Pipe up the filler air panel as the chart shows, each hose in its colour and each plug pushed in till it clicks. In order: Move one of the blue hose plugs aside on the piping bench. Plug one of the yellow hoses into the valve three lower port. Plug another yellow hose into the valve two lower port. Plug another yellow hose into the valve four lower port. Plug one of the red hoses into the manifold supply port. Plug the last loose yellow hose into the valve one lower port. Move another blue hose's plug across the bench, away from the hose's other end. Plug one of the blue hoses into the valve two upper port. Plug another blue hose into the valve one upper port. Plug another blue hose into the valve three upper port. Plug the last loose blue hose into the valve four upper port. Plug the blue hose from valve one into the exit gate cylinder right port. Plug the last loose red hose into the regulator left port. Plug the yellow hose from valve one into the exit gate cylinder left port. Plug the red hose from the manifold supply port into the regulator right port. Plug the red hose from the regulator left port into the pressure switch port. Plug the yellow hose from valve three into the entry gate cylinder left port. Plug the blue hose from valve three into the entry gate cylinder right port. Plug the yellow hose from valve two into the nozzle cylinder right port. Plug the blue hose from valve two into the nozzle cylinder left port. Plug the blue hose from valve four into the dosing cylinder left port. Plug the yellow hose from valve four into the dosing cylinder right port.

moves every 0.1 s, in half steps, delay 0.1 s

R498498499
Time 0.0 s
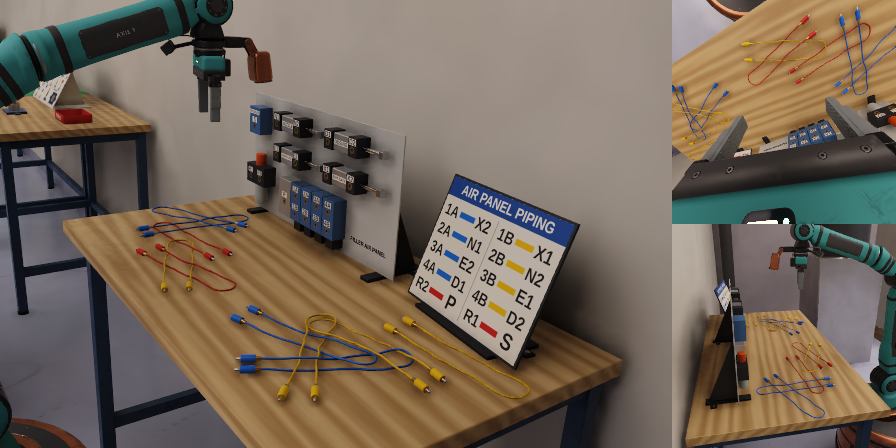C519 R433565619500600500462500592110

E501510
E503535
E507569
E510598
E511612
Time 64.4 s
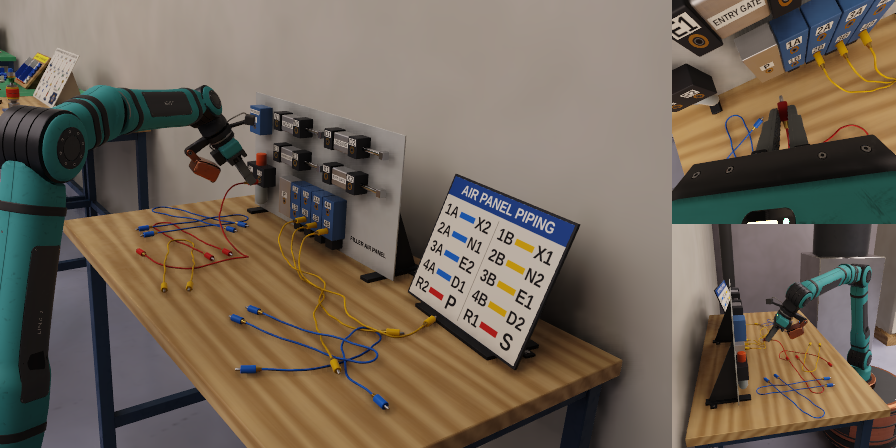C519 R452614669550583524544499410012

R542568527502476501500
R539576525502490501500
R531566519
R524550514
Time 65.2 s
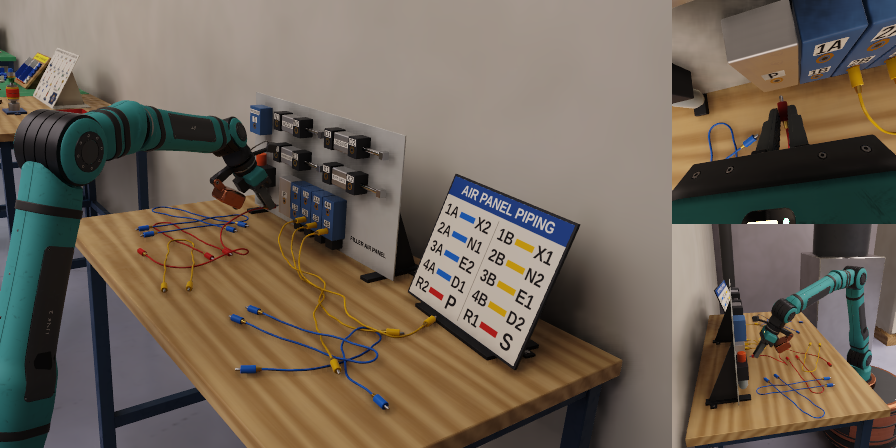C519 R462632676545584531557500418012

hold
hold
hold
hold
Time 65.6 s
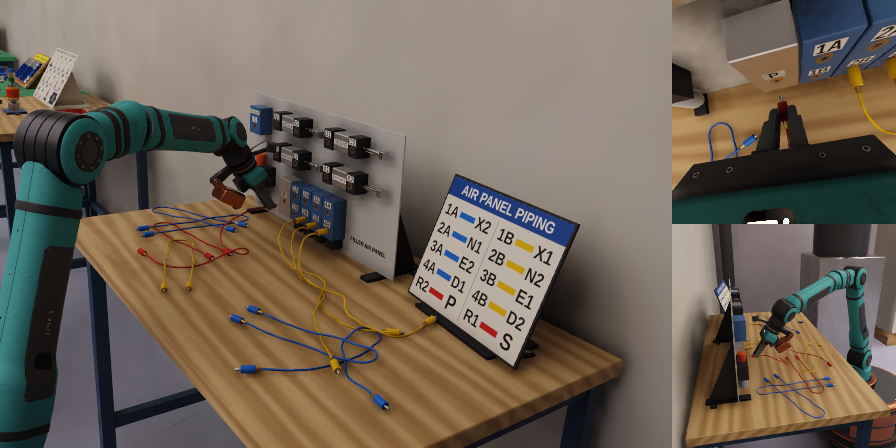C519 R462632676545584531557500418012

R504490501
R509484504
R513482506
R511488505
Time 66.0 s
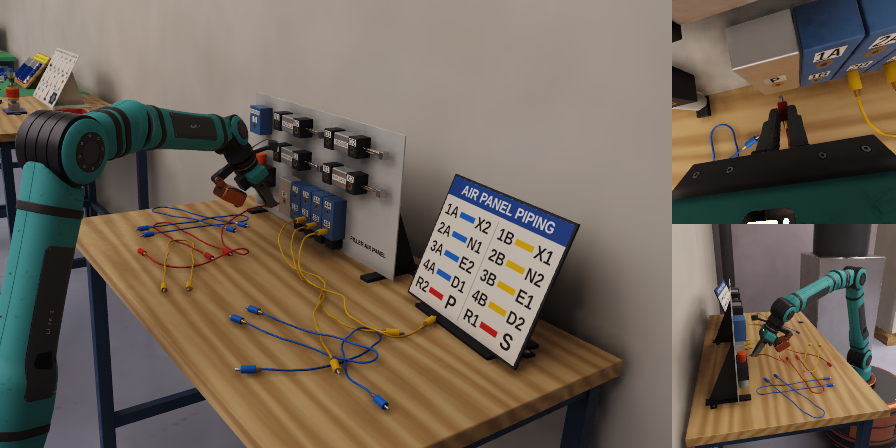C519 R463631676545584531557500418012

R509492504500500500500
R509494504
R509496504
R509496504
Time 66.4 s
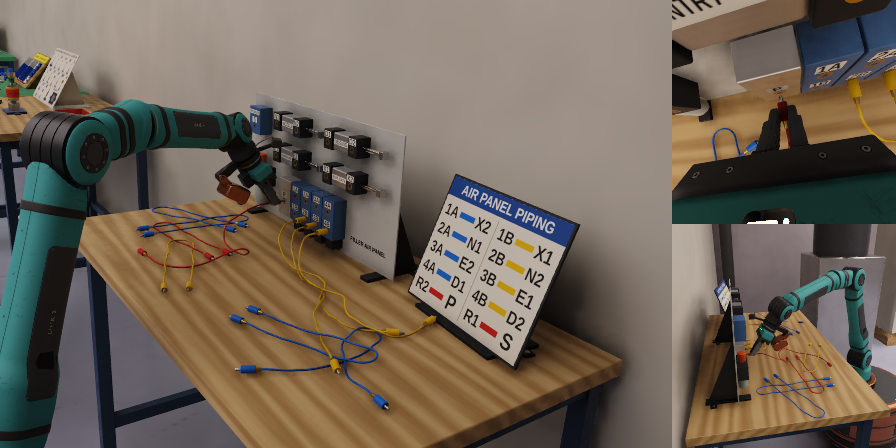C519 R465630678544584531557500418012

R508496506
R509496504
R511498505
R513498506
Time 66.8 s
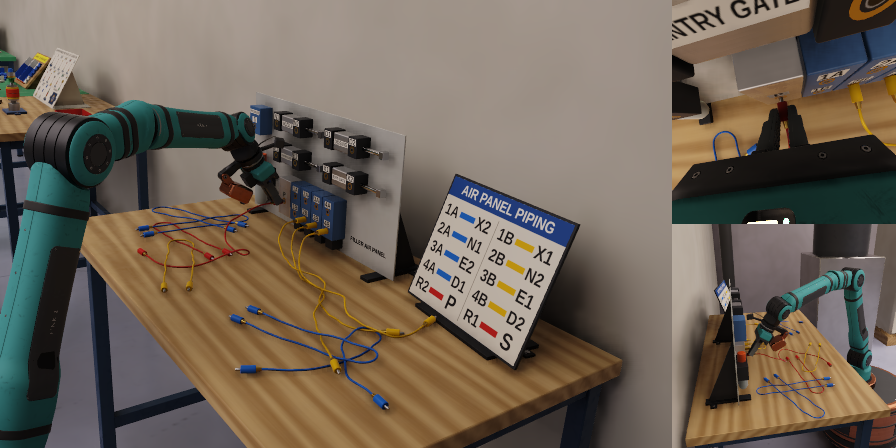C519 R467630679544584531557500418012

R514498507
R515500510
hold
hold
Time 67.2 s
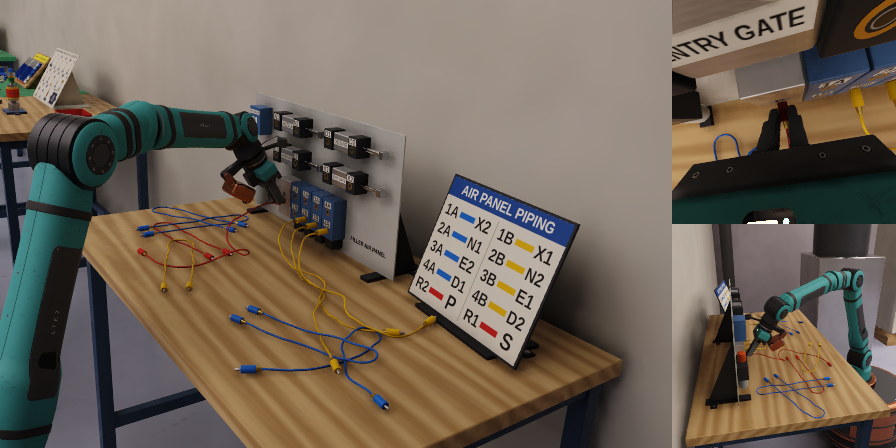C519 R468630680544585530557500418012

R503498499
R498496496
R496496495
hold
hold
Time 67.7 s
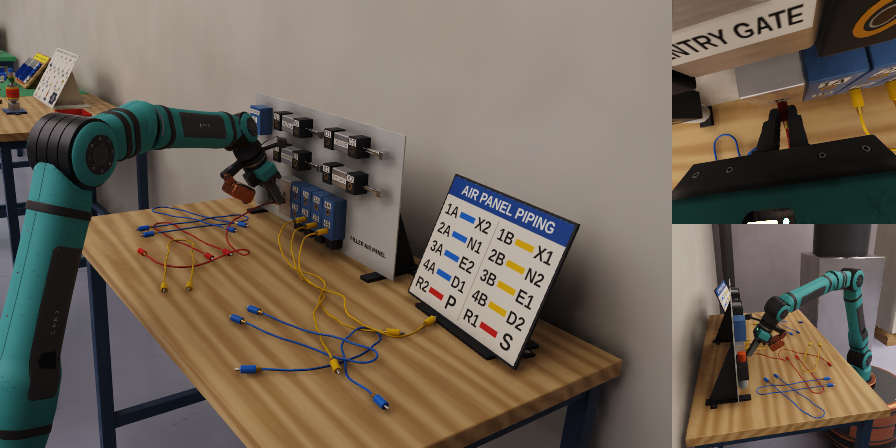C519 R468630680544584531557500418012

hold
hold
R498496496500500500516
hold
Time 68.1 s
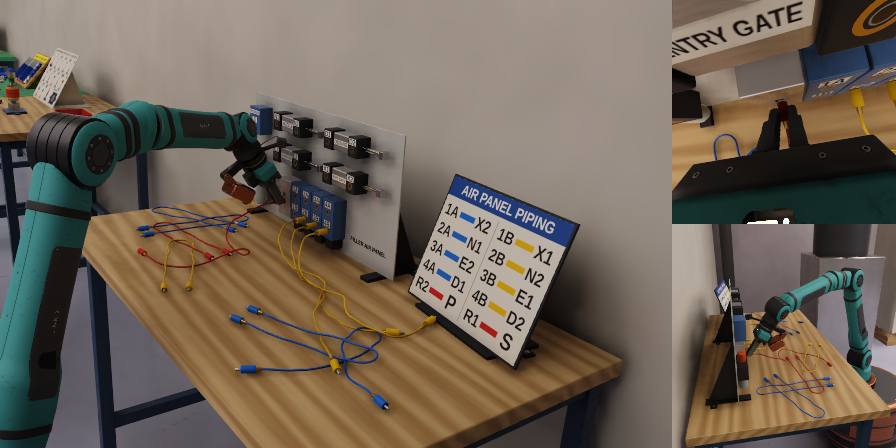C519 R468630680544584531557500418012

hold
hold
R492488494
R480474486
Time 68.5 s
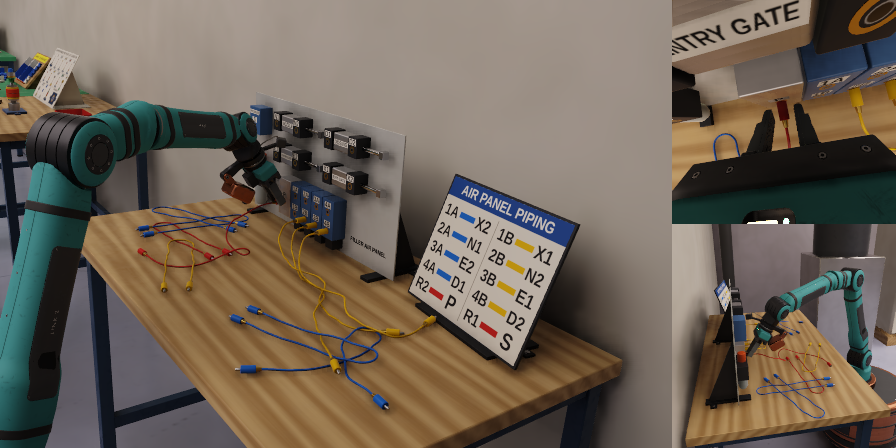C519 R468630680544584531557500418028

R463456472
R444444458500502500500
R436446445500508500500
R437462437500520500500
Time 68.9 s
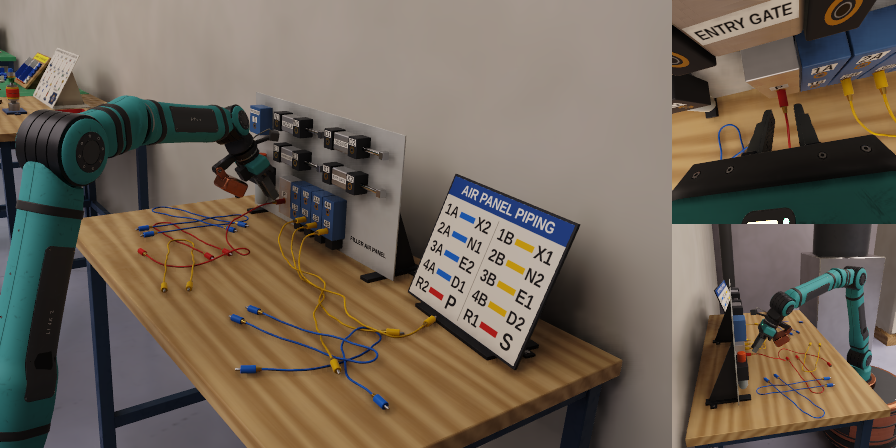C519 R462624676544584531557500418028

R444482426500534500500
R450496414500550500500
R451502405500560500500
R450506399499566502500
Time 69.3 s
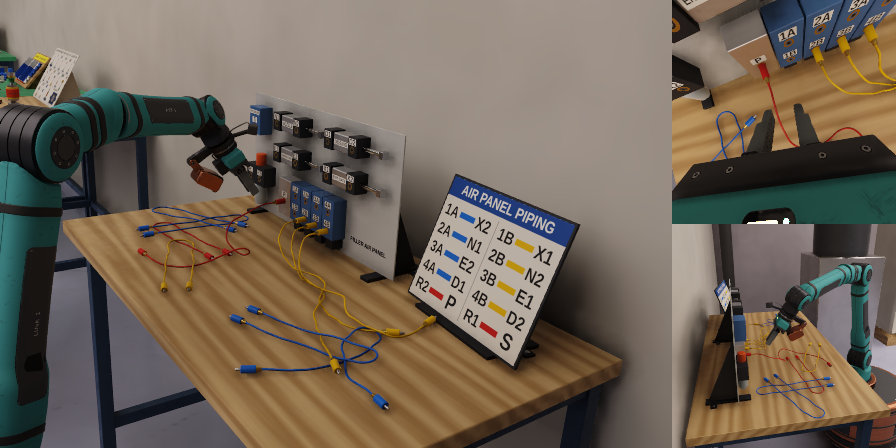C519 R451619663550584522540501409028

R447506397499568502500
R449506395498570500500
R448506394498570500500
R449506397498570500500
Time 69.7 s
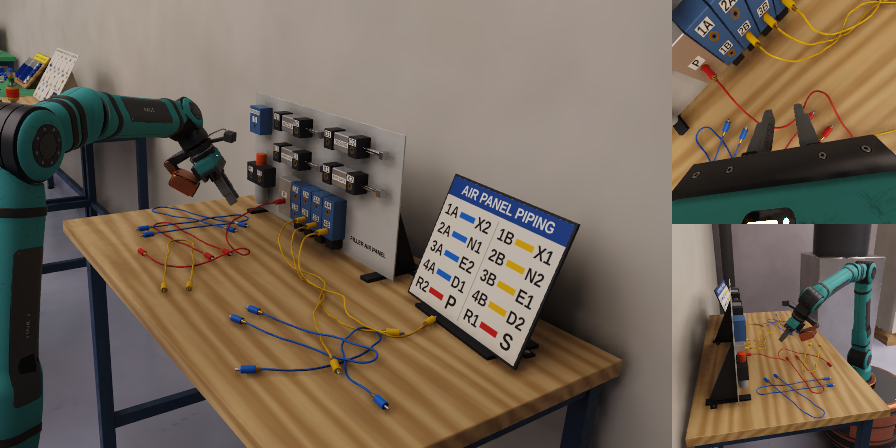C519 R442621644554584500499501400028

R447506396498570500500
R446506396498570500500
R448506396498570501500
R449506396499570503500
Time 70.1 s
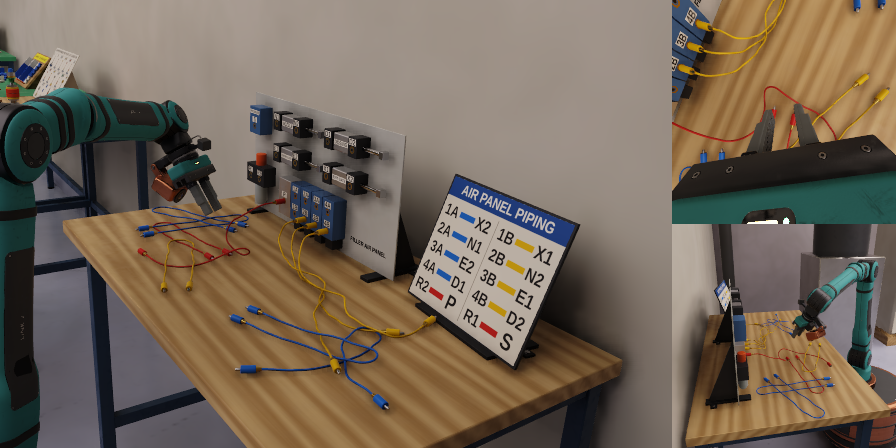C519 R434622628551584479461501408028

R448506396498570501500
R446506395498570501500
R448506397500568500500
R450506402500564500500
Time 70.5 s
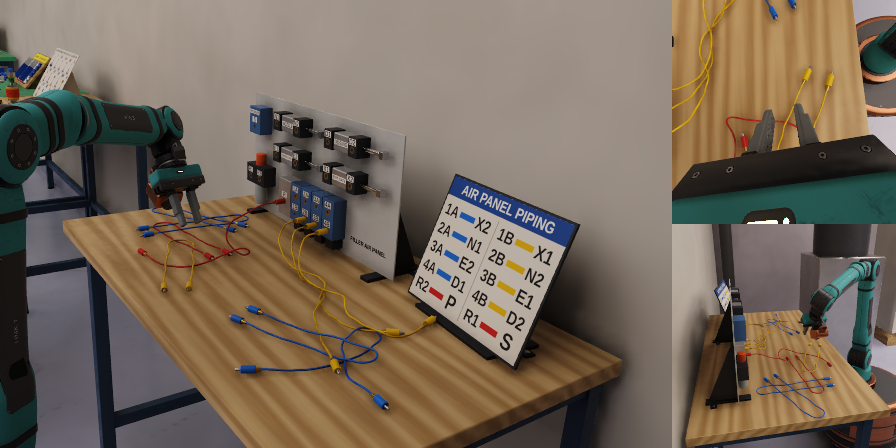C519 R423624606534584458422501438028

R456516416499558502500
R463534430499548502500
R474548451499534502500
R484552470499520502500
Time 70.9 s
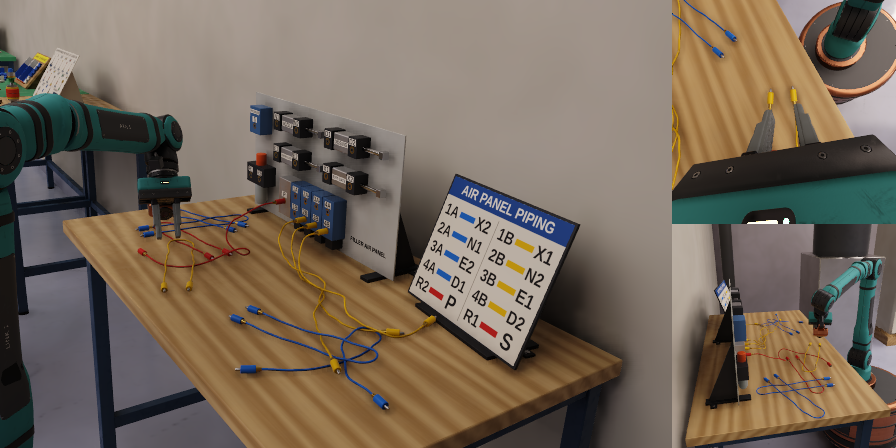C519 R415628591517584448404501470028

R493540488
R497522495
hold
hold
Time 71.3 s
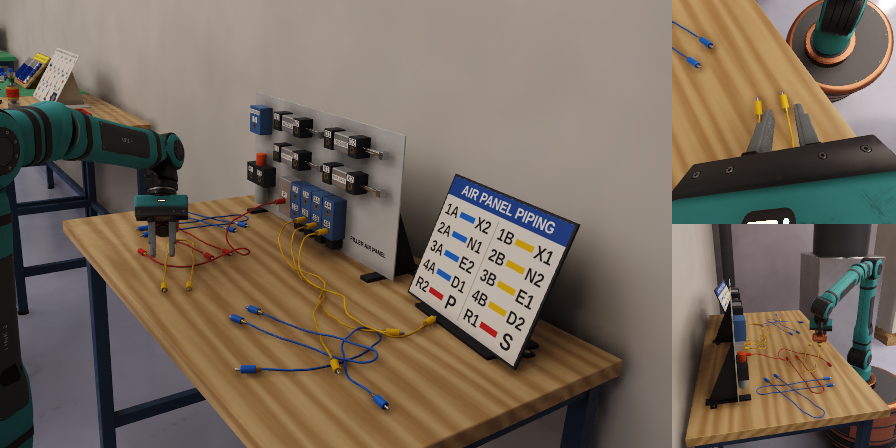C519 R413636587511584446402500479028

hold
R503516486
R507538475500496500500
R509556467
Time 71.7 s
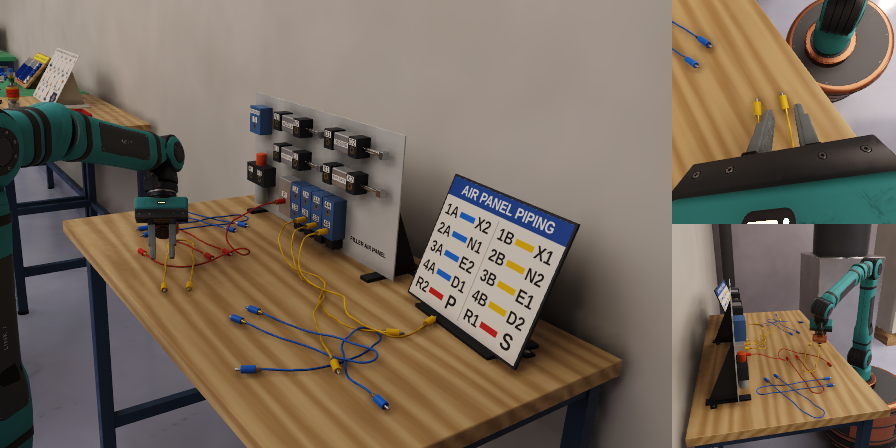C519 R413636587511584447402500479028

R507560469502496500500
R505554477
R501542486502498499500
R499524494
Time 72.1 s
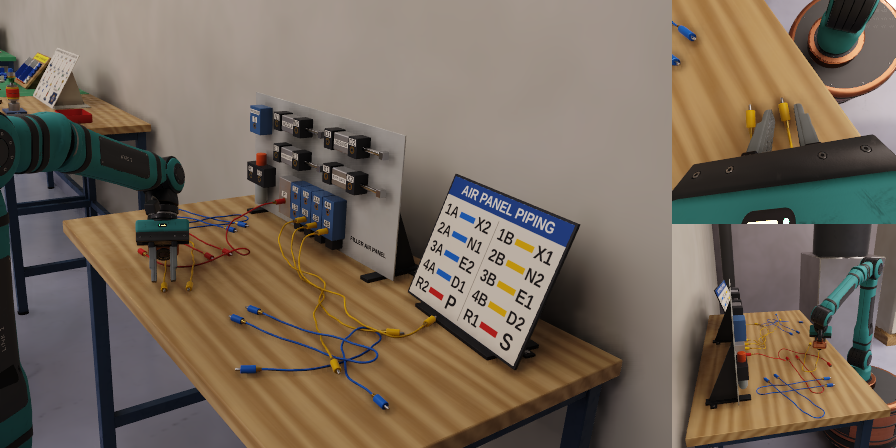C519 R415649581512584447403500477028

R499508498
hold
hold
R499498498500500500472
hold
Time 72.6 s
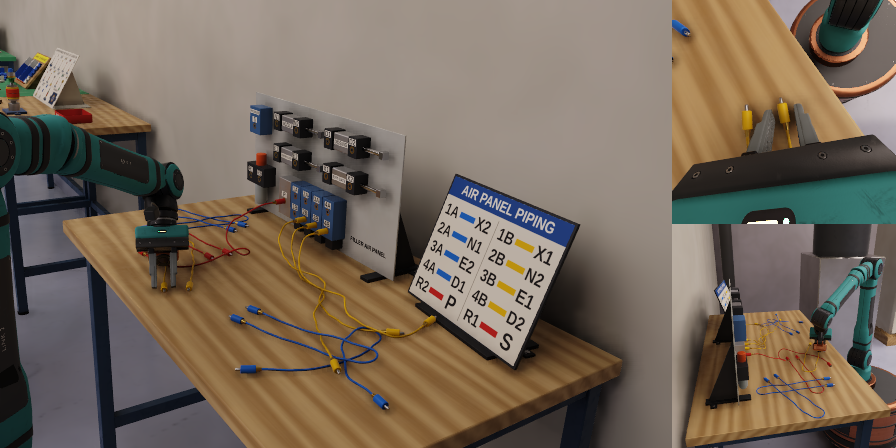C519 R415651581513584447403500476028

hold
hold
hold
hold
R500476498
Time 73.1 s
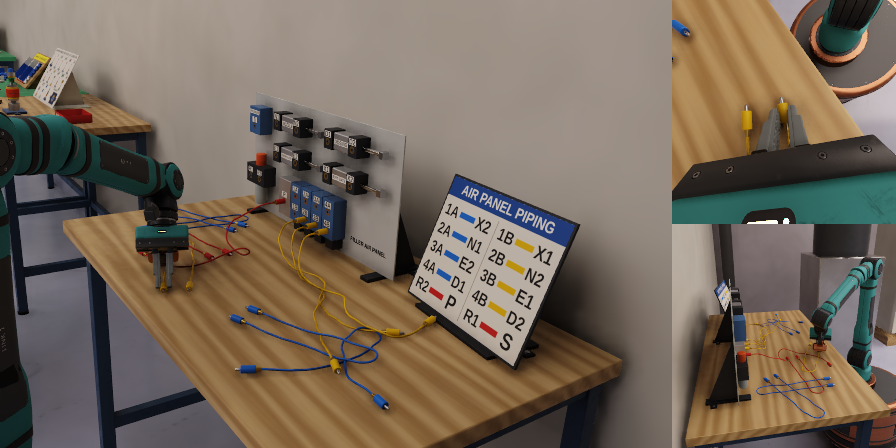C519 R415651581513584447403500476012

R500452498
R499422498
R498404500502498500500
R501394502502496500500
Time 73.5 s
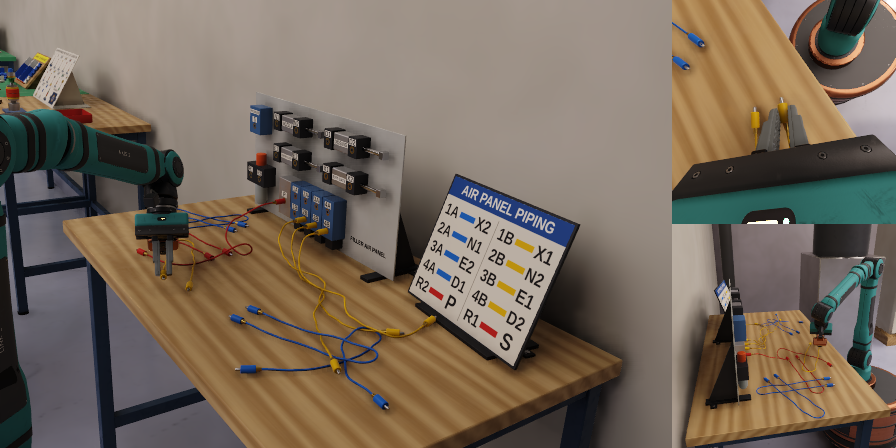C519 R415641581513584448403500476012

R508392510500492500500
R515396522500482500500
R524402535500474500500
R531418549500462500500
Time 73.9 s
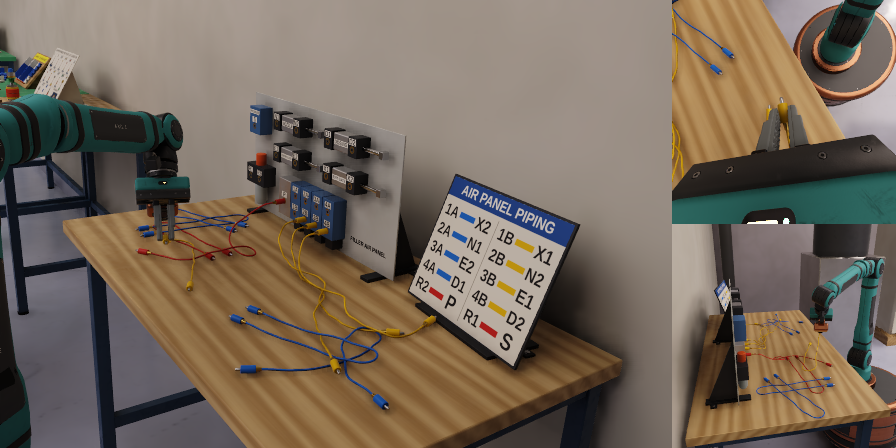C519 R417622584517585450405500469012

R541438563500452500500
R546462576498444499500
R549482582499440497500
R551494583499438497500
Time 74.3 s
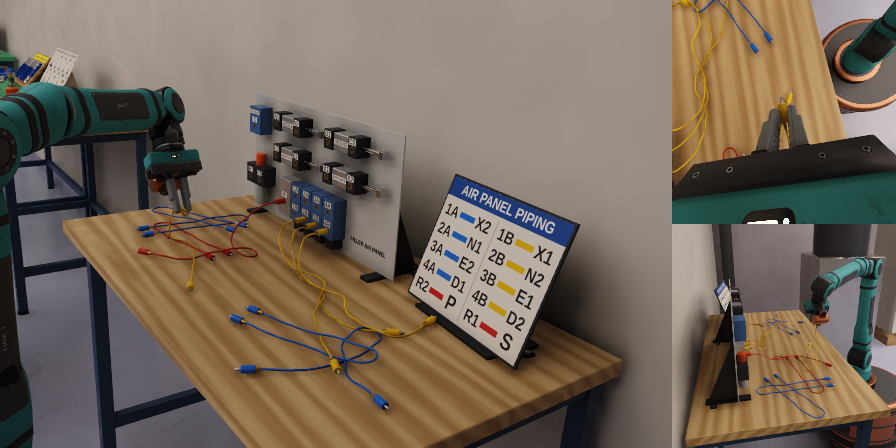C519 R424612596531585457419499442012

R552500585501438498500
R554500586501438499500
R554502585502436499500
R554502585501436497500
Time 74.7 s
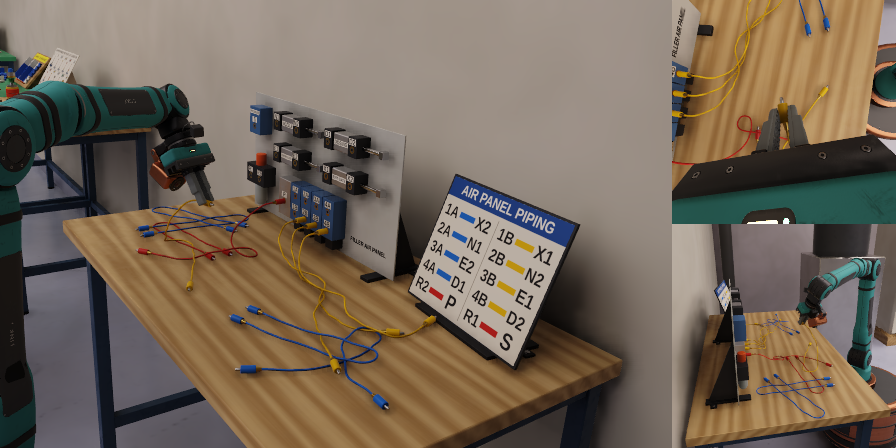C519 R434612612545585472447500415012

R552500586501436497500
R552502587502436499500
R552502586502436499500
R552500585502436500500
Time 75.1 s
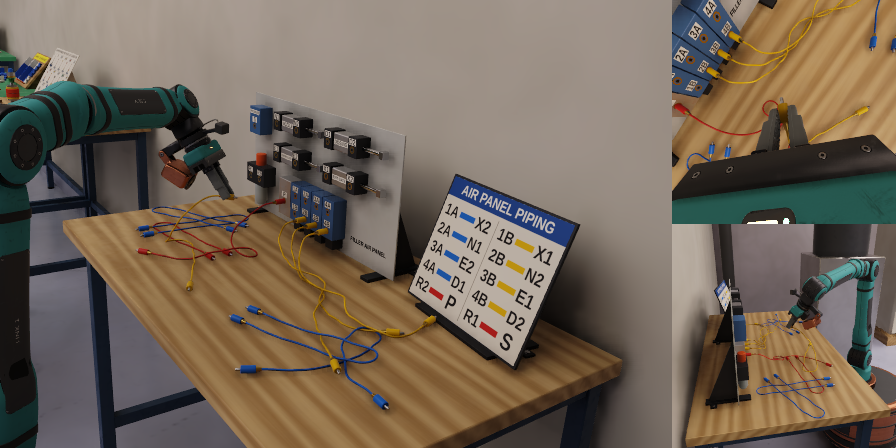C519 R444612629553584492485500401012

R553500585502438498500
R552502586502438498500
R554502586502438498500
R551510584502440498500
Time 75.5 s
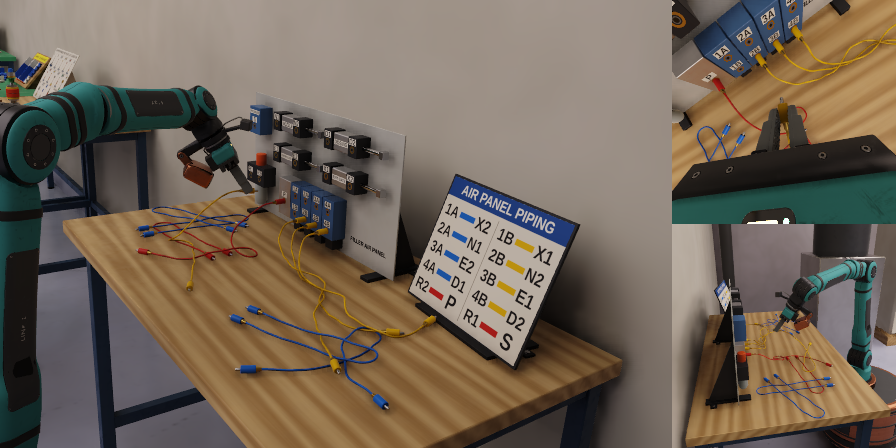C519 R454613645552584513525500403012

R551520579502444499500
R547544565503458499500
R546570551503472499500
R539588536
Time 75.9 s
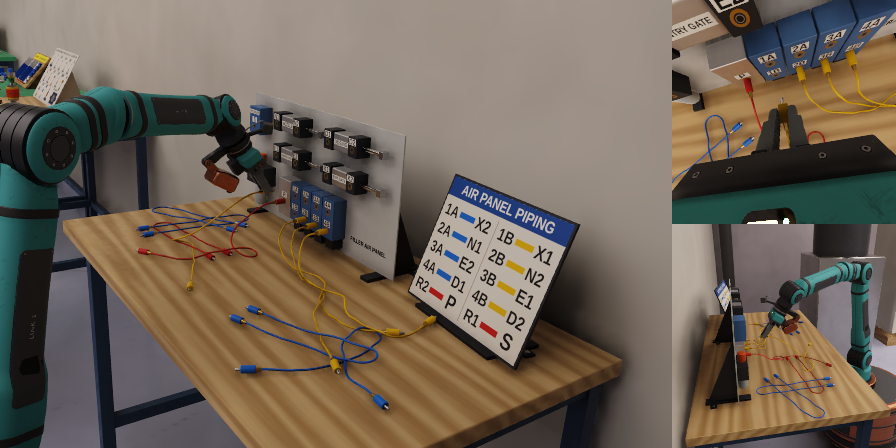C519 R463618659546584529554500416012

R534592525500494500500
R526576518
R520556514
R511528508
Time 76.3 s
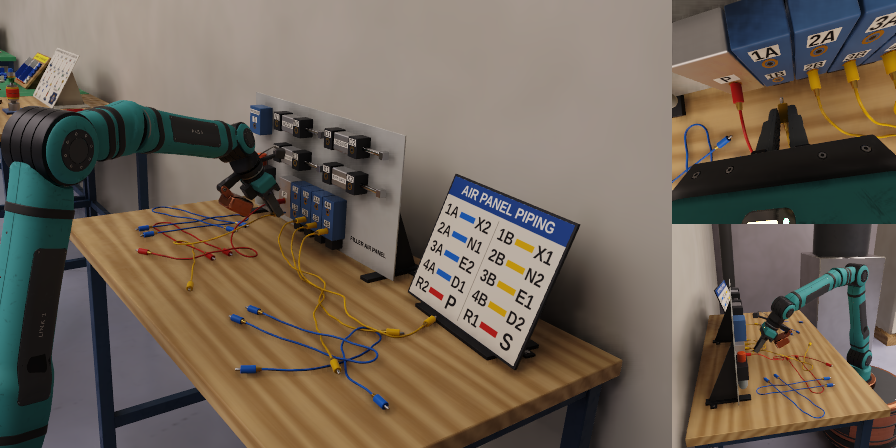C519 R469634664545584531557500418012

R504510501
hold
hold
hold
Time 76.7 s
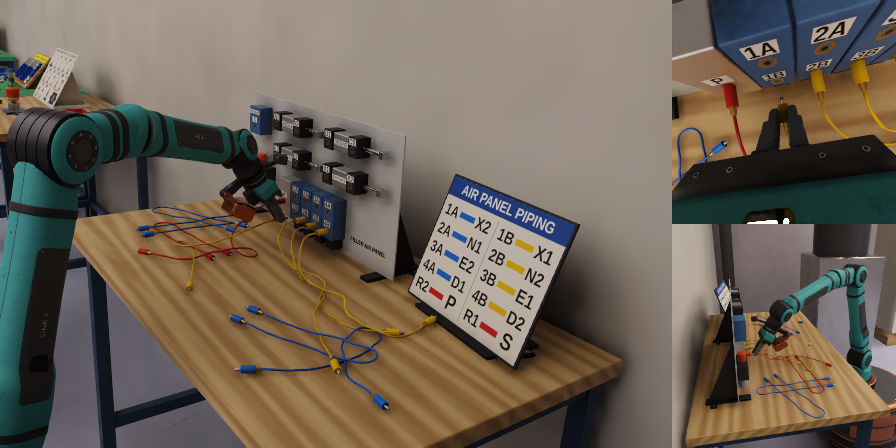C519 R470637665545584531557500418012

R506492502501500498500
R511486505
R514484508
R513486506501500498500
R511492505
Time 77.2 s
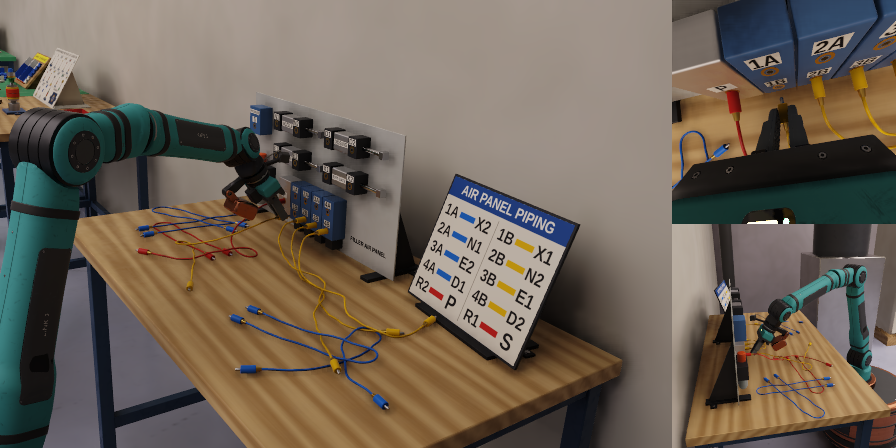C519 R472636666545584531557500418012

R509494504
R509496504
R509496504
R508498506
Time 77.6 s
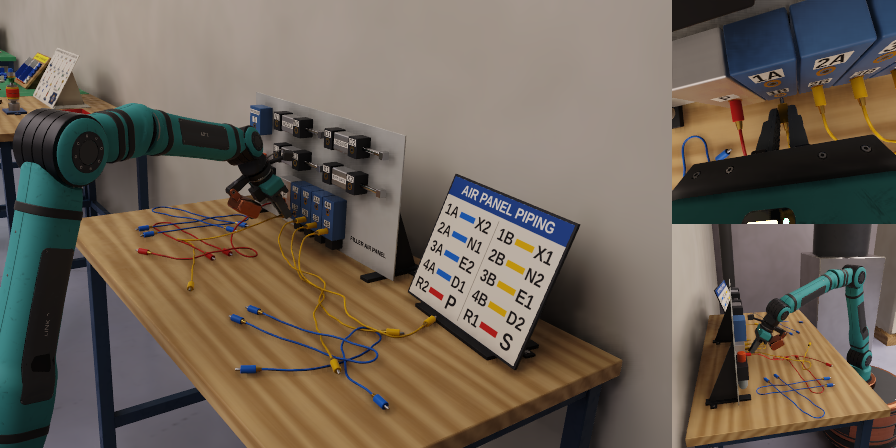C519 R474635667546583532557500418012

R508498506
R511498505
R513498506
R514498508
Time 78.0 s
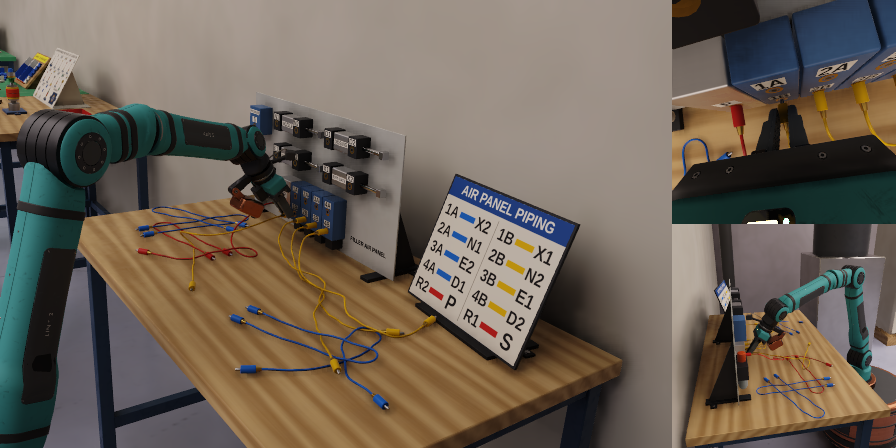C519 R475635668545584531557500418012

R516500509
hold
hold
R502498501
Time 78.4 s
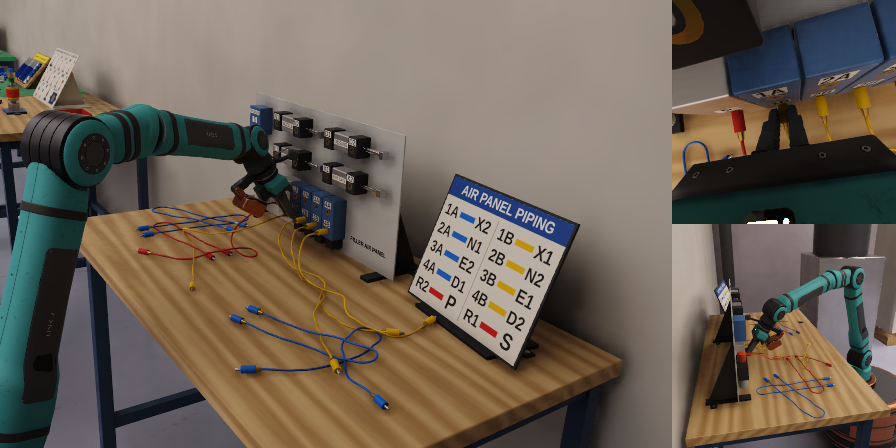C519 R476635669545584531557500418012

R497496498
R496496495
hold
hold
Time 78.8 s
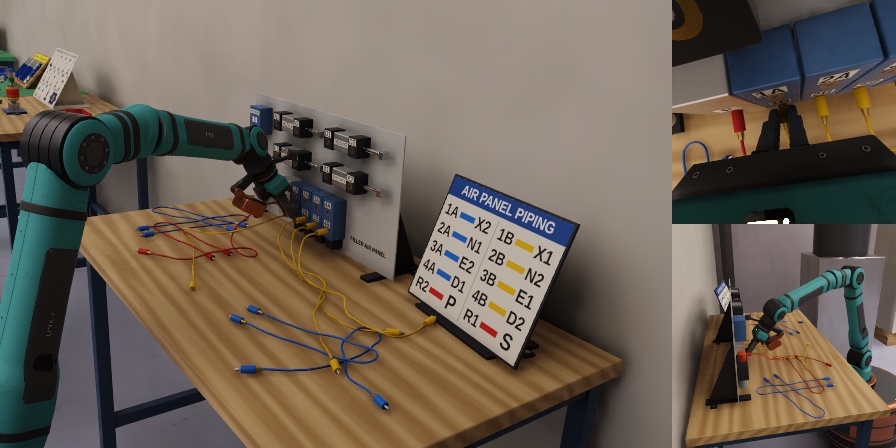C519 R476635669545583532557500418012

R498496496500502500515
hold
hold
hold
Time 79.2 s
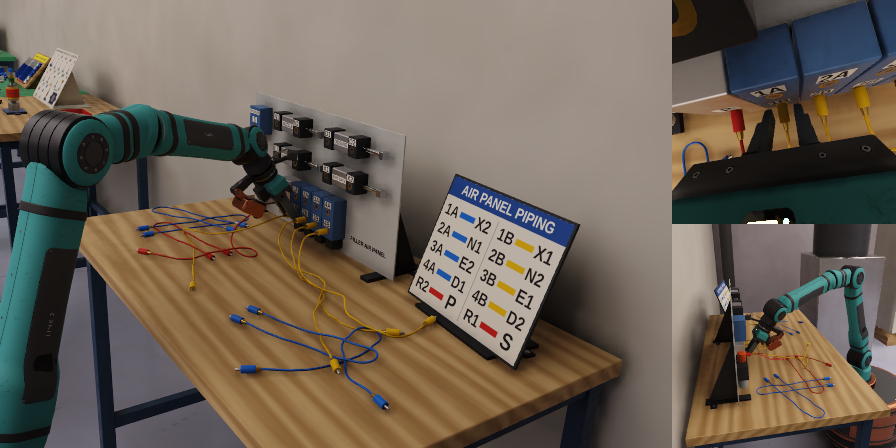C519 R476635669546583532557500418027

R498494496
R488482489
R475466480
R456450469
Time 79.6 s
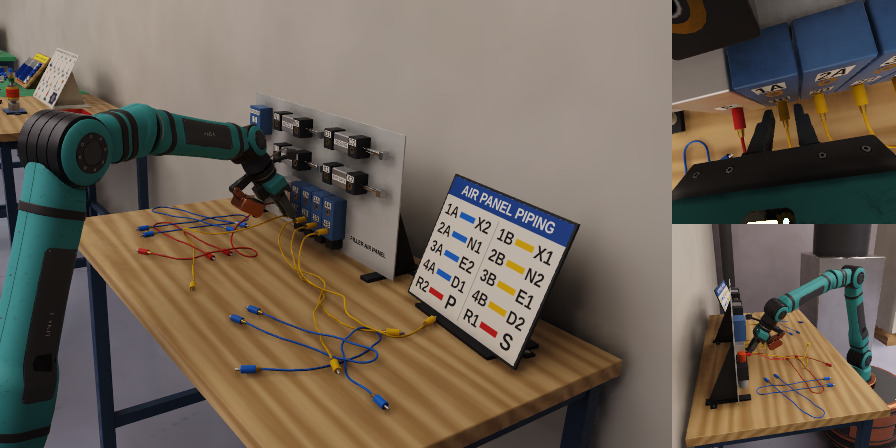C519 R475634668546583532557500418027

R441446462500502500500
R435454467500510500500
R435468482500524500500
R438484507500540500500
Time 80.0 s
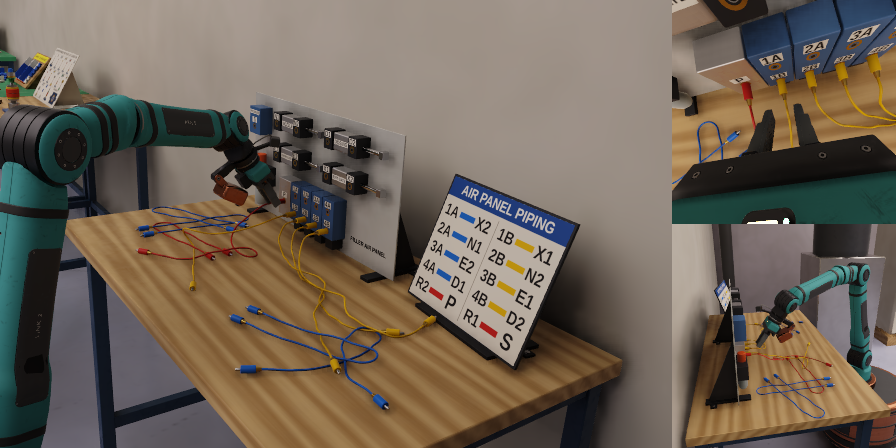C519 R465625662547583530554500416027

R435494526499554502500
R431502539499566502500
R426502544500574500500
R423502545500578500500
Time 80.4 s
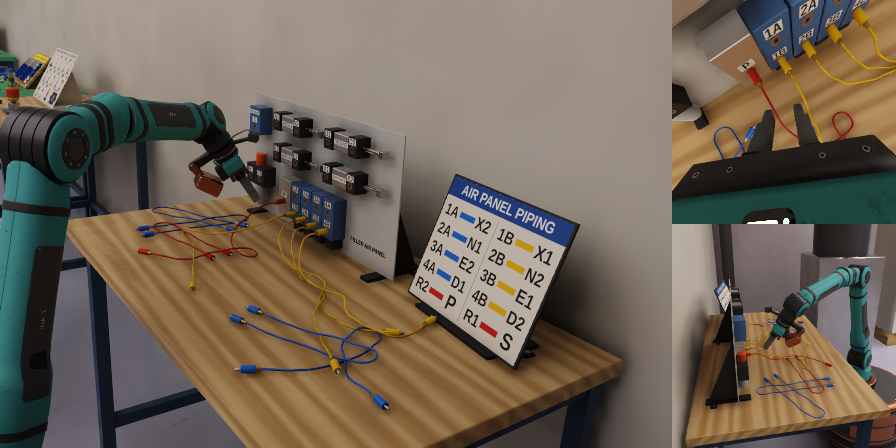C519 R452624667554584512521500402027

R423502545500580500500
R425502542500576502500
R432506540500570502500
R442522532500558500500
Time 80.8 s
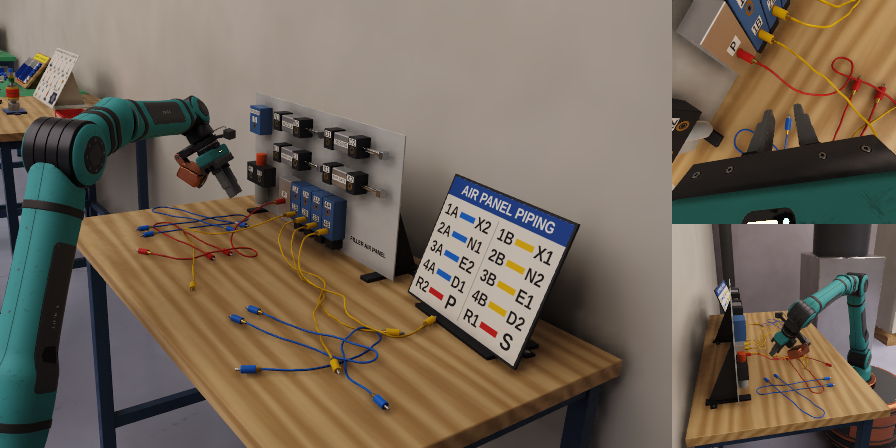C519 R438625676552584485472500404027

R456540524500546500500
R472550515500528500500
R487546505500514500500
R495528499
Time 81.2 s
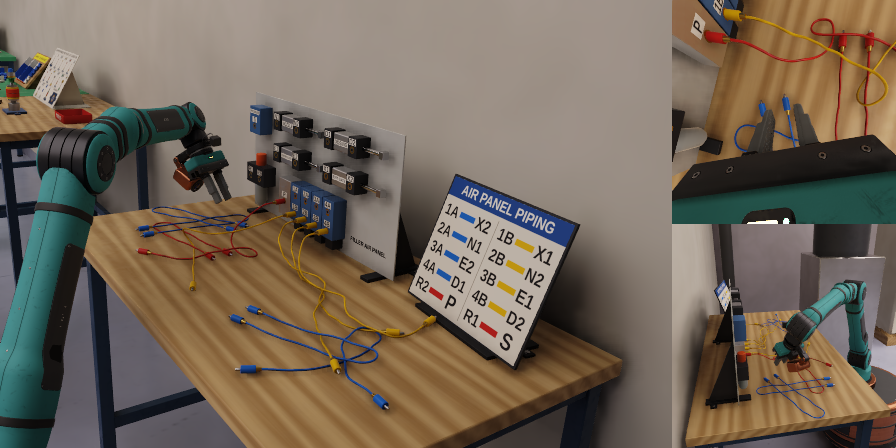C519 R431633681547584472447501415027

R498510497
hold
hold
R509516492
R520536487
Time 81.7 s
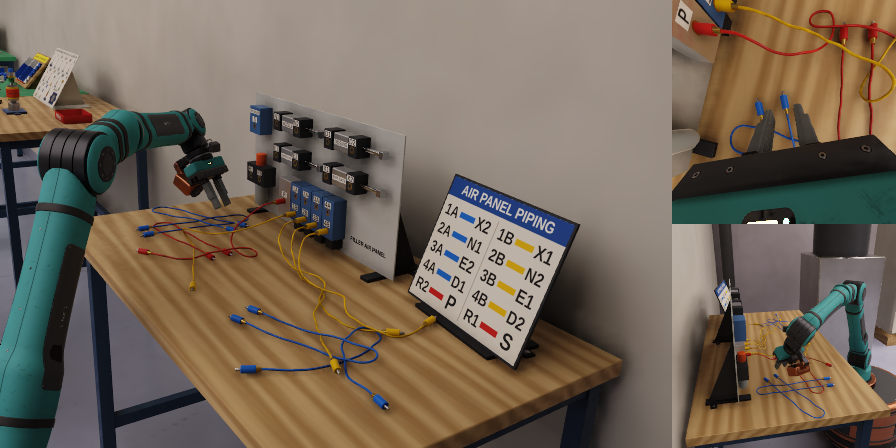C519 R430636681547584471447501415027

R527556483499498503500
R525560484
R516554488
R509540492
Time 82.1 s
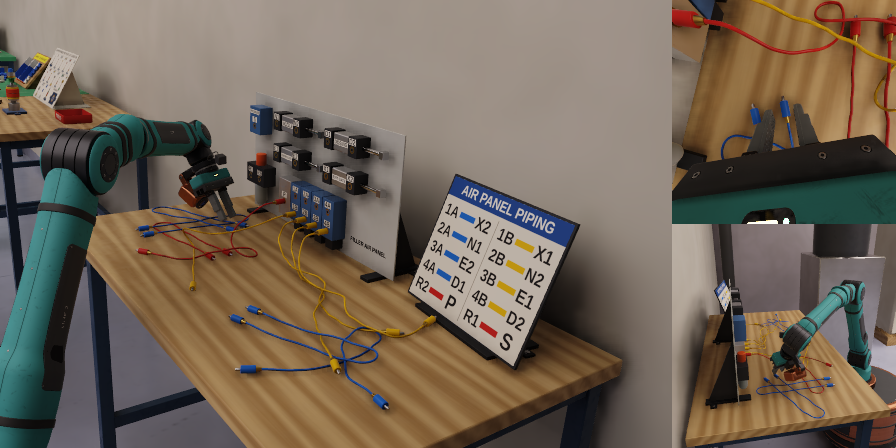C519 R435645679546584471447500415027

R502522496
hold
hold
R499496498502500499472
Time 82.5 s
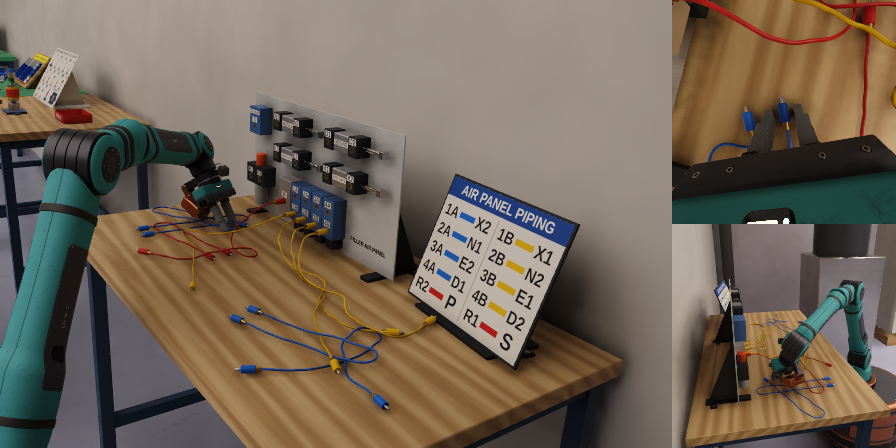C519 R436651678546584471447500415027

hold
hold
hold
hold
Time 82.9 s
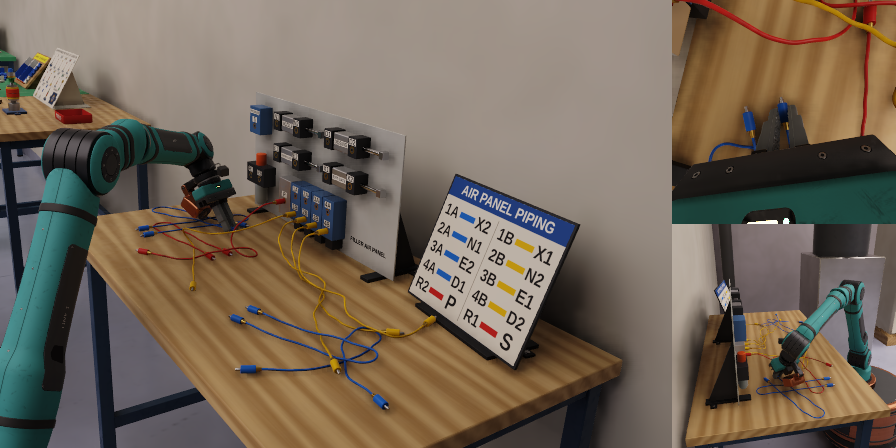C519 R436651678546584472447500415012

hold
hold
R489480497500502500508
R476460499500506500500
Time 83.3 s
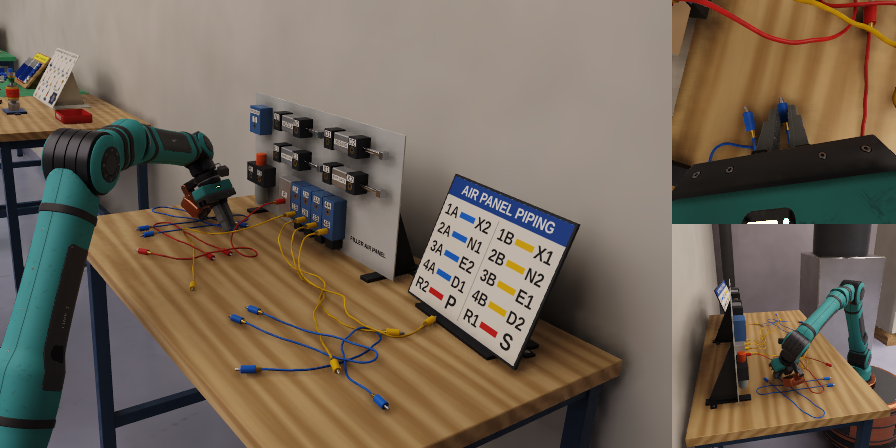C519 R436651678546584472447500415012

R459434502500508500500
R450420503500512500500
R445412503500512500500
R442412503500514500500
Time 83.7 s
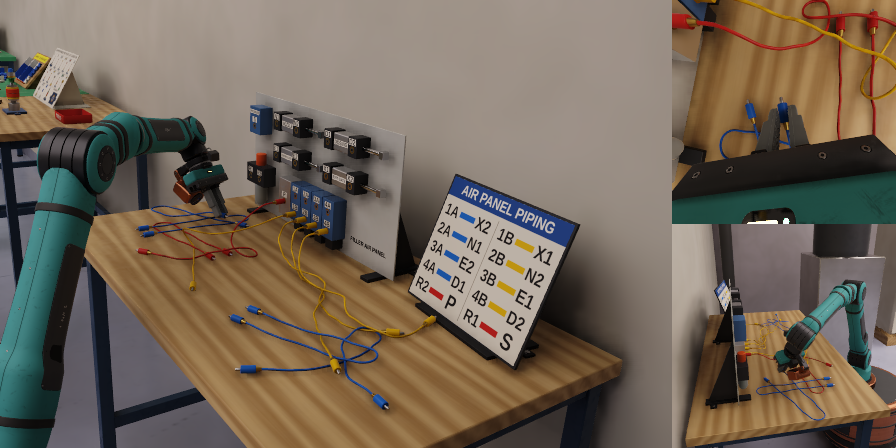C519 R429639679544584469443500418013

R437416505500514500500
R429424508501516502500
R419440510504516505500
R411456511506516508500
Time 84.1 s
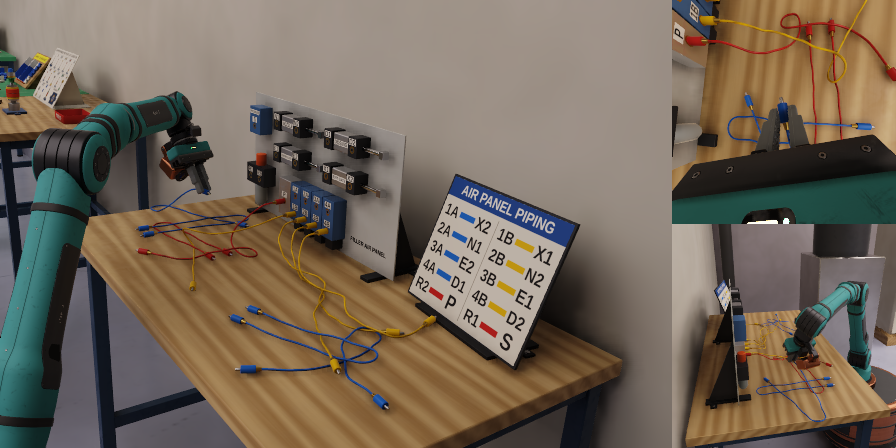C519 R417624680541585466435501424013

R403472513508516509500
R402478514509518510500
R401480515510518510500
R401480515510516510500
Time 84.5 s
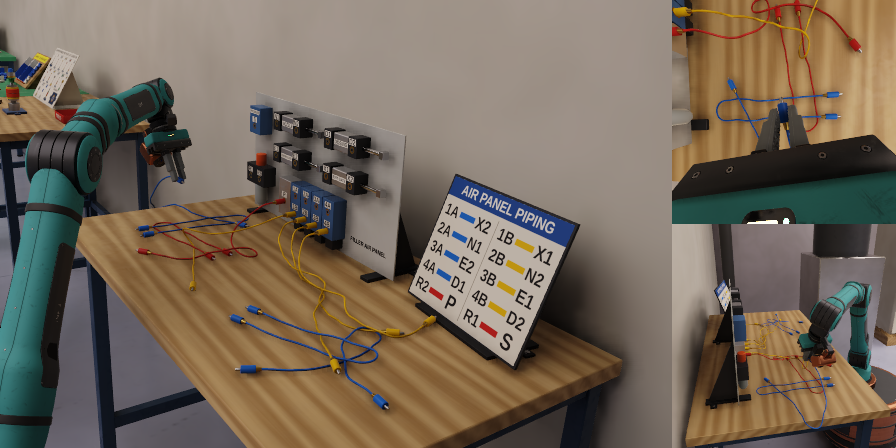C519 R401620683534588466429501430013

R400482514510516509500
R400484514511518509500
R403492510509524508500
R407504505505530507500
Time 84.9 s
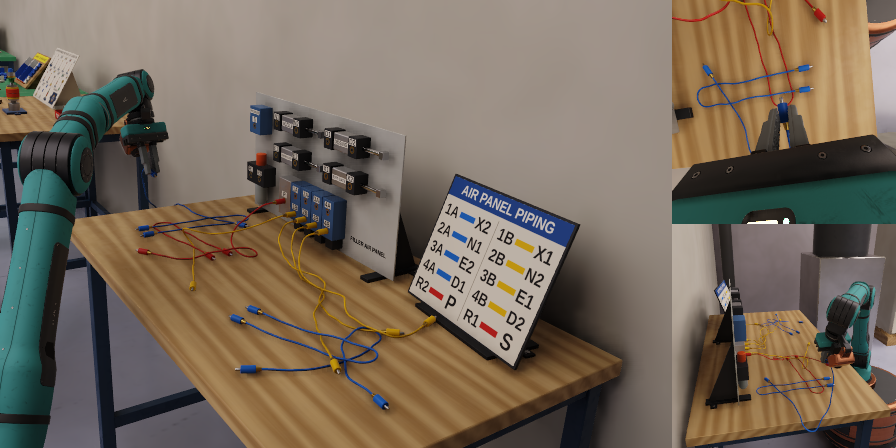C519 R380616686524592469420501440013

R414520499502536504500
R422532495497542501500
R428540489497546498500
R430542489495548497500
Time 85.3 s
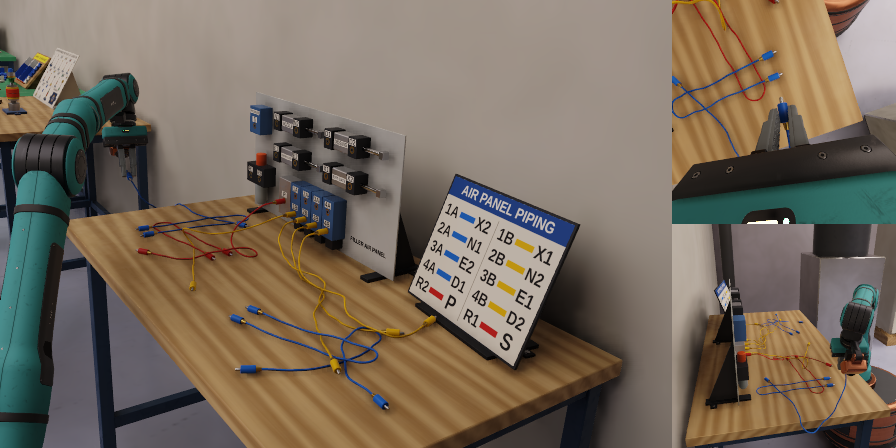C519 R365621687515593465408500460013

R434542487494548500500
R434544489494548500500
R439548487494550501500
R446548484492552501500
